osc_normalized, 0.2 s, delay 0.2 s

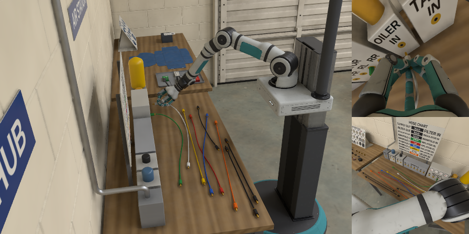R 703 -420 62, 81 1 -59, -59 0 -81, 6, tips 0 -10 141, 11 -4 142, 9 7 142, -9 7 142, -11 -4 143. Base. Camera 805 1659 1118, -9 -87 -49, -99 13 -5

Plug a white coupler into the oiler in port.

[0.055, 0.002, 0.016, 0.028, -0.061, -0.028, 0.82, 0.000, 0.000, 0.000, 0.000, 0.000, 0.000, 0.000, 0.000, 0.000, 0.000, 0.000, 0.000, 0.000, 0.000, 0.000, 0.000, 0.000, 0.000]
